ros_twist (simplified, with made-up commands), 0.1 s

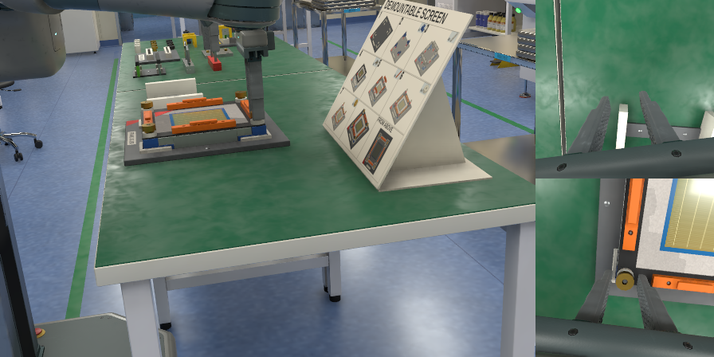R 504 -108 67, 0 0 -100, 3 100 0, 39. L 478 455 130, 0 -1 -100, 24 -97 1, 46. Base. Camera 299 -1424 385, 15 93 -33, 98 -19 -7

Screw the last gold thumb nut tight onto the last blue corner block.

right_twist: {linear: {x: 0.000, y: 0.000, z: 0.000}, angular: {x: 0.00, y: 0.00, z: 0.37}}
right_gripper: {position: 0.039}
left_twist: {linear: {x: 0.000, y: 0.000, z: 0.000}, angular: {x: 0.00, y: 0.00, z: 0.00}}
left_gripper: {position: 0.046}
cmd_vel: {linear: {x: 0.000, y: 0.000}, angular: {z: 0.00}}
